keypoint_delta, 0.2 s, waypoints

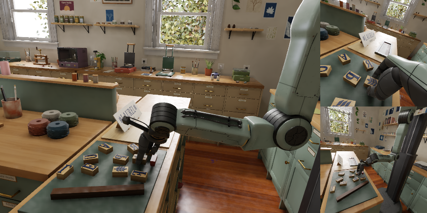R -54 410 654, -32 95 5, 16 0 99, 13, tips 19 34 149, 20 80 150, 8 52 90, -14 49 80. Base. Camera 1305, 1 31 95, 100 -4 0

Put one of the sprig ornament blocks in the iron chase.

R498492503507500504498500479t501513496i502487496m500499496r500500496 B500500500
